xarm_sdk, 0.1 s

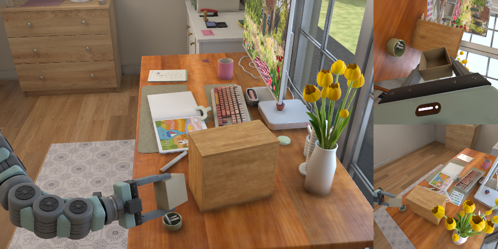R 615 167 145, 57 81 -16, -28 37 89, 79. Base. Camera 965 -539 838, -32 79 -52, 93 37 -1
arm.set_servo_cartesian([615.1, 167.0, 145.4, 100.4, 25.9, 149.5])
arm.set_gripper_position(612)
base.move(0.0, 0.0, 0.0)

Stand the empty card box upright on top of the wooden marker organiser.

arm.set_servo_cartesian([616.0, 173.1, 173.1, 102.5, 11.4, 145.9])
arm.set_gripper_position(601)
